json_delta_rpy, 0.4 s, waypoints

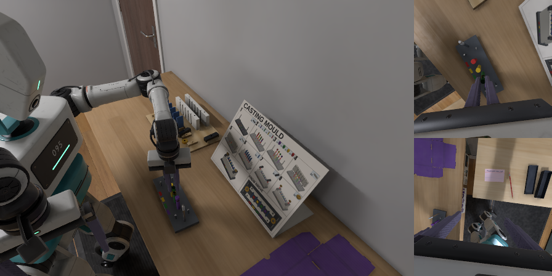R 320 -300 314, 0 0 -100, -82 -57 0, 128. L 454 48 106, 0 0 -100, 99 17 0, 13. Base. Camera 599 -490 822, -4 74 -67, 100 6 0

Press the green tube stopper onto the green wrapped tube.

{"right": {"position": {"x": -0.2, "y": -0.2, "z": -0.3}}, "left": {"position": {"x": 0.5, "y": 1.4, "z": -4.6}, "rotation": {"roll": -0.1, "pitch": -0.1, "yaw": 0.0}, "grip": 0.00}, "base": {"forward": 0.1, "left": 0.0, "turn_left": 0.0}}
